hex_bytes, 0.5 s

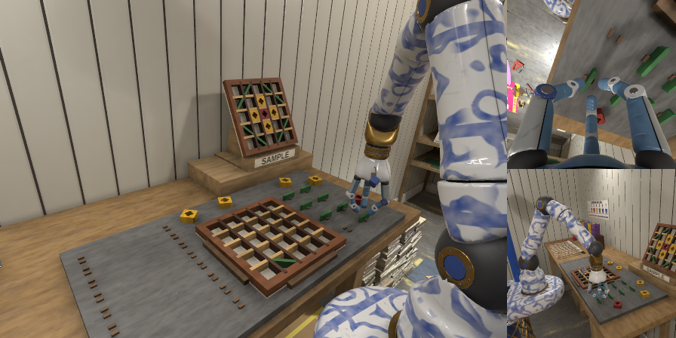R 320 394 691, -1 100 0, -65 0 76, 25, tips 0 -20 147, 17 10 147, -18 10 147. Base. Camera 452, 2 39 92, 100 -4 0

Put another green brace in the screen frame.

7F17EF8BB8197F47E3DA58008228037D27E17FD82C7E4805800800800
